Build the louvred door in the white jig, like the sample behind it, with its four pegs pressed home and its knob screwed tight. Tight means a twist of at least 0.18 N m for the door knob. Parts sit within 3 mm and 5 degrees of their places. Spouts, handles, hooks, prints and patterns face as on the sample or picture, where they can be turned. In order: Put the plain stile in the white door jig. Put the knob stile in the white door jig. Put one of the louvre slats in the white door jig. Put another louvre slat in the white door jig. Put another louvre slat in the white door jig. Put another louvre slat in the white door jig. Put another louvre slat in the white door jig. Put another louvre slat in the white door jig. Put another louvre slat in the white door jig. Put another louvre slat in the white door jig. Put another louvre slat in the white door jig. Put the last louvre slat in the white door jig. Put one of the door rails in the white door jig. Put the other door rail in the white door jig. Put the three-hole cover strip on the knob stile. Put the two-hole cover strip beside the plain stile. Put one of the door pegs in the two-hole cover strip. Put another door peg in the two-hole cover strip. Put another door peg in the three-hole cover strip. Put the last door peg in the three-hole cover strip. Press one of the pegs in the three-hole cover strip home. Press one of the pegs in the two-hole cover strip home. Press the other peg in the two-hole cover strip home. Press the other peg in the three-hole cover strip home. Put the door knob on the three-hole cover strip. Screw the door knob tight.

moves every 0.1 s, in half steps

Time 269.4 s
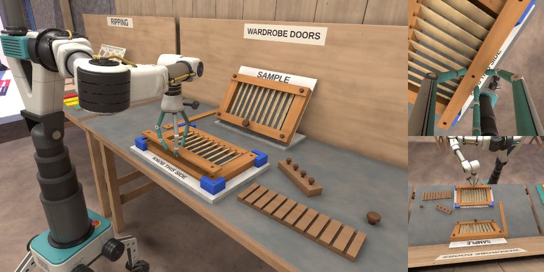C525 R467618469499600499427499432050t500467701i526516701m474516701e442538385

R496528501e500506500
R498528500
R498524502
R498520500
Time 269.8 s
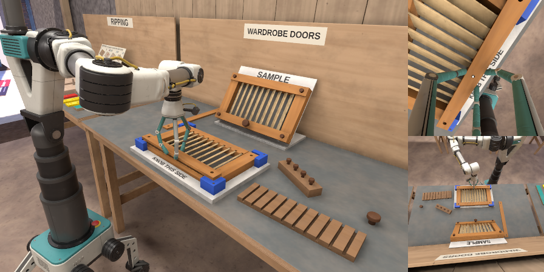C525 R467623469499600499427499432050t500467701i526516701m474516701e442539385

hold
R496504501
hold
hold
Rt500493500i507504500m493504500
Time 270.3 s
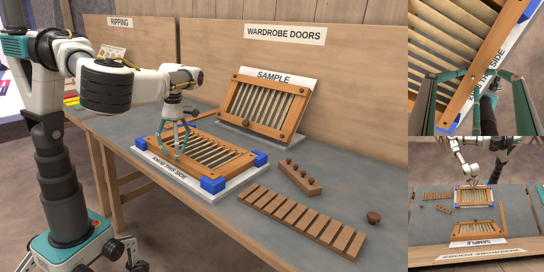C525 R467625469499600499427499432050t500467701i526516701m475516701e442539385

hold
Rt500493500i507504500m493504500
Rt500498499i505503499m494503499
Rt500502499i503501499m497501499
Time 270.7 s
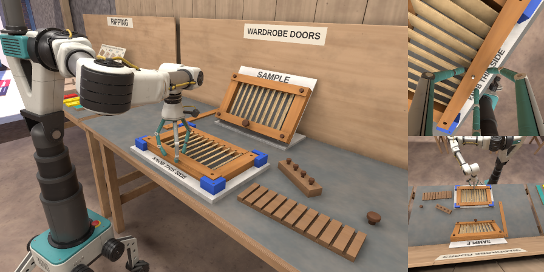C525 R467625469499600499427499432067t500460701i534521701m466521701e442539385

Rt500504499i501500499m499500499
Rm500499499
hold
hold
R498476502t500496500
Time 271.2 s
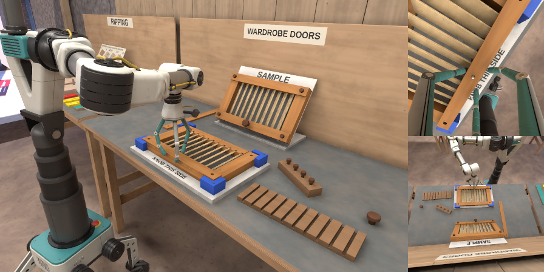C525 R467625469499600499427499432066t500464700i535521700m465520700e442539385

R500456510500496500500
R505446546500484500500e543500530
R510450588500470500500e586496562
R517466629500456500500e628496604
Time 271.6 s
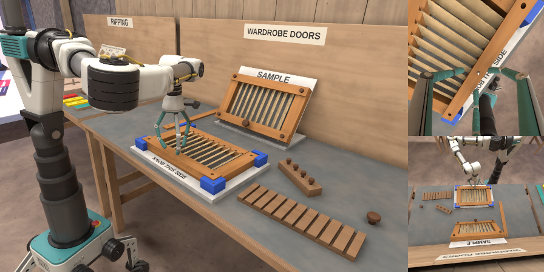C525 R468618474499600500432499427068t500460700i535521700m465520700e448538389

R522480655500446500500
R522490667500442500500
R521496671500440498500
R522498673502440498500
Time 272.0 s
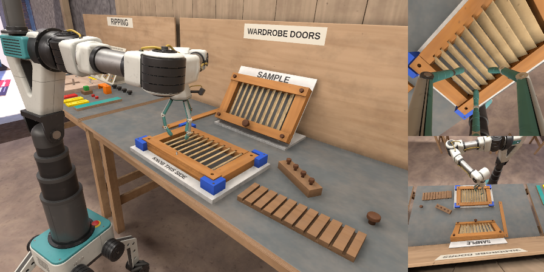C525 R472616500499600499458499409068t500460700i535521700m465520700e471536413

R520498674502438500500
R519496672502438500500
R521496671502440500500e555482666
R521498671502440500500
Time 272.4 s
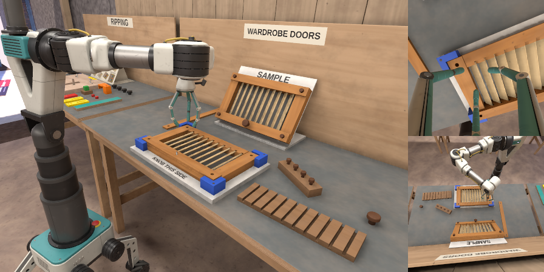C525 R475616524500600498487498401068t500460700i535521700m465520700e484533441

R521496671504440499500
R521496671504440499500
R521496671504440499500
R521498671504440497500
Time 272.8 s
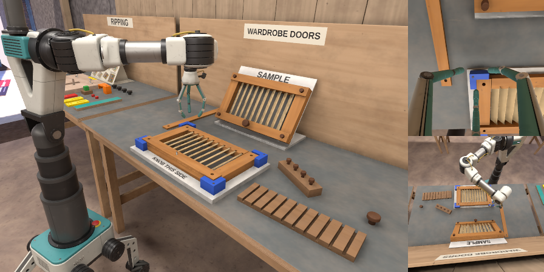C525 R480616556499600499525499403068t500460700i535521700m465520700e487531469

R521498669502440498500e480502661
R521500667502440498500e469506658
R521504661502442500500e458510654
R516526634504452499500
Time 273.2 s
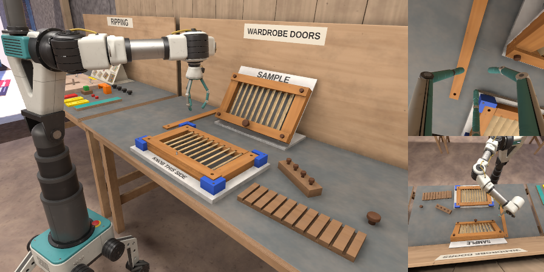C525 R484616584500600499555499417068t500460700i535521700m465520700e483532496

R513548600504464499500
R506564556504478497500
R503564526
R499544506
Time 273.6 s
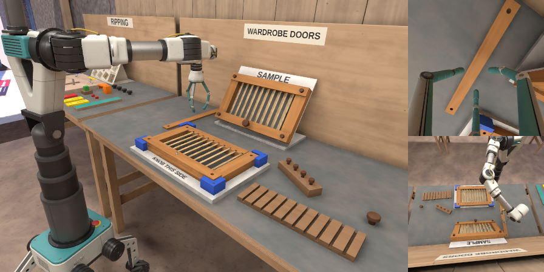C525 R485625597500600500568500427068t500460700i535521700m465520700e478537509

R500522498
R498506498
hold
hold
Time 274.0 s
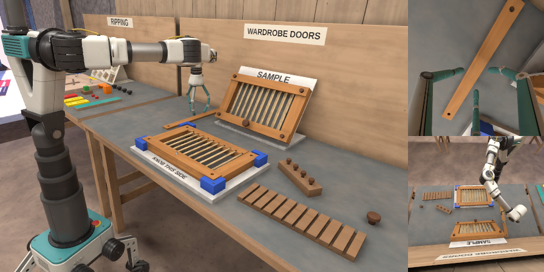C525 R485628597500600500568500427068t500460700i535521700m465520700e478539509

hold
hold
R498496498
R497496496
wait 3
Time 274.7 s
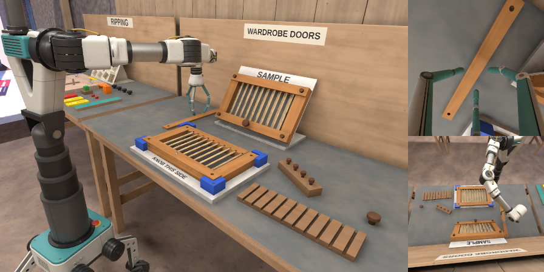C525 R485629597500600501568500427068t500460700i535521700m465520700e478539508

R498512498
R498530498498500500500
R498544498
R498548500
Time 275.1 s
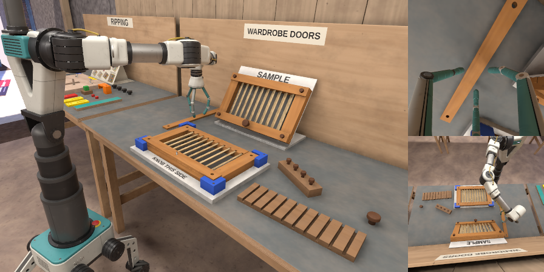C525 R485632596500600500568500427068t500460700i535521700m465520700e477540509

R496534501
R496516499
hold
hold
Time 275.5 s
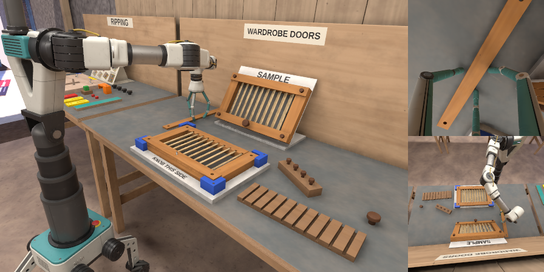C525 R485637596500600500568500427068t500460700i535521700m465520700e477543510

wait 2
Rt500506500i494496500m505497500
hold
Rt500506500i494496500m505497500
Rt500506500i494497500m505497500
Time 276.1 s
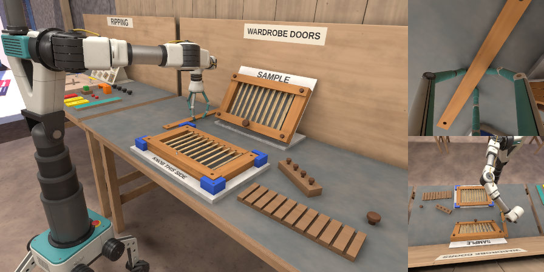C525 R485637596500600500568500427057t500466700i530517700m470518700e477543510

Rt500506500i494496500m505497500
Ri495496500m504497501
Rt500506500m503496501
Rm502497501
Ri498496500m501497500
Ri499496500m500497500
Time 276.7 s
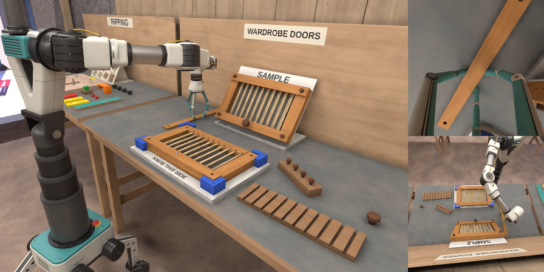C525 R485637596500600500568500427051t500467701i526517701m473517701e477543510

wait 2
R498478498
R498454498
R495416497
R492390489
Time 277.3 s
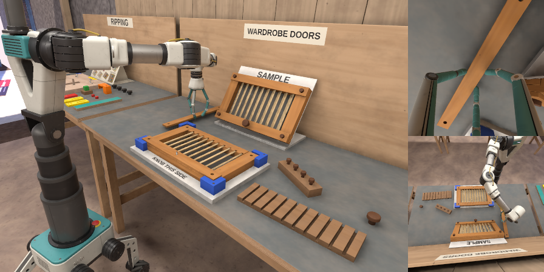C525 R485632596500600500568500427051t500467701i526517701m473517701e477540509

R478384464
R461398430
R442428396
R428456372e536470378
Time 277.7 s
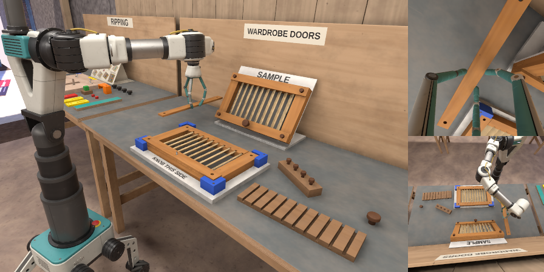C525 R481615588501600500568500427051t500467701i526517701m473517701e482532498

R423478357498504502500
R424490348498508502500
R429496343498518502500
R436498342498530500500
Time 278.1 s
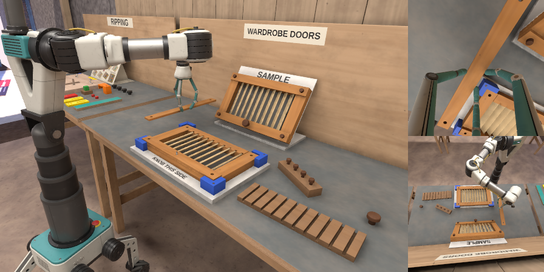C525 R469613564501600500565500424051t500467701i526517701m473517701e487530477

R450498349498544500500
R467498360498554500500
R483498379498560502500
R497498396498562502500
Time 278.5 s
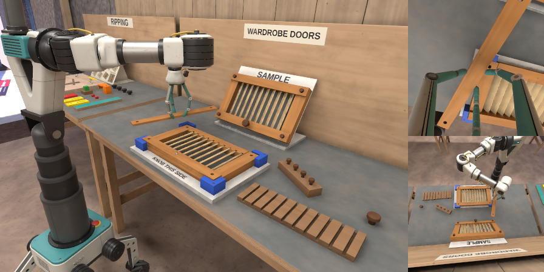C525 R464613543501600501547500412051t500467701i526517701m473517701e487531455

R510498410498564502500
R522496418498564500500
R535496423498564500500
R547496429498564500500
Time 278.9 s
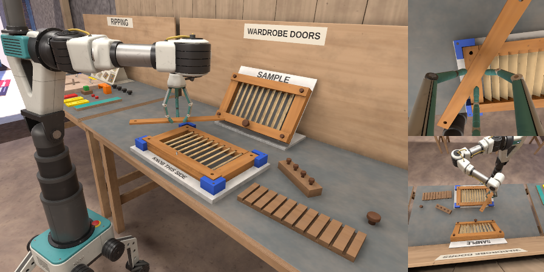C525 R466613528500600500513500401051t500467701i526517701m473517701e484533440

R560498434498562500500
R573498438498562500500
R586498443498562500500
R597496447498564498500
